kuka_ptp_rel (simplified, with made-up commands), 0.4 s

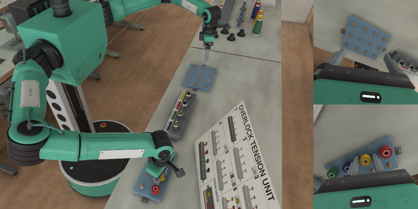R joints 97 50 -115 89 -86 70 -128, 634 -346 27, 0 -1 -100, -24 -97 1, 39. L joints 98 54 -96 92 -85 90 -126, 627 345 169, 0 0 -100, 27 -96 0, 110. Torso joints 629. Base. Camera 799 -753 848, -28 66 -70, 93 37 -2

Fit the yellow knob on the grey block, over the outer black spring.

R: PTP_REL {A1 -0.04, A2 -0.02, A3 0.01, A4 -0.11, A5 0.07, A6 0.05, A7 -0.11}
R: GRIP(28.8)
